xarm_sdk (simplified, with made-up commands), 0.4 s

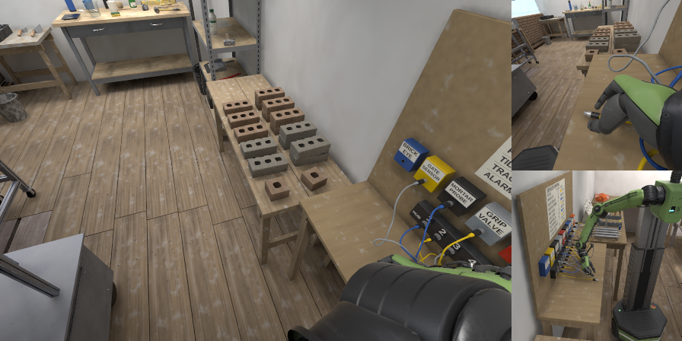R 119 -509 873, 17 56 -81, 91 -39 -8, 15, tips 15 25 125, 15 68 125, 7 44 74, -10 40 66. Base. Head -34 46. Camera 117 -46 1625, 58 -39 -72, -56 -83 0
arm.set_servo_cartesian([118.8, -508.9, 872.9, -174.1, -35.5, 63.2])
arm.set_gripper_position(137)
arm.move_thumb(14.6, 25.2, 124.5)
arm.move_index(14.7, 68.0, 124.9)
arm.move_middle(6.6, 43.5, 74.5)
arm.move_ring(-9.8, 39.9, 66.0)
base.move(0.0, 0.0, 0.0)
head.move(-34.3, 45.8)

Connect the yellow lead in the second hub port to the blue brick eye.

arm.set_servo_cartesian([136.3, -510.2, 840.7, -178.1, -31.2, 60.8])
arm.set_gripper_position(140)
arm.move_thumb(15.2, 25.1, 124.1)
arm.move_index(14.5, 68.3, 124.9)
arm.move_ring(-9.8, 40.1, 65.6)
